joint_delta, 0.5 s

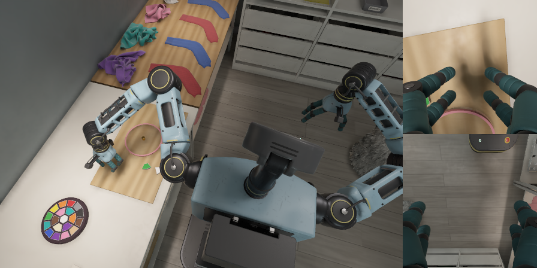R joints 105 52 -72 107 -71 115 150, 412 -212 1091, 0 0 -100, 0 100 0, 112, tips 19 -66 131, 19 66 131, -19 66 131, -19 -66 131. L joints 116 19 97 124 -107 -59 123, 90 563 877, -11 3 -99, 19 98 1, 37, tips 19 27 131, 19 -27 131, -19 -27 131, -19 27 131. Torso joints 630. Base. Camera -174 102 1791, 49 12 -86, 28 -96 2

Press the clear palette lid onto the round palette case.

R500501501501501500501500 L464278622481511489661501t500500500i500500500m500500500r500500500 B500500500
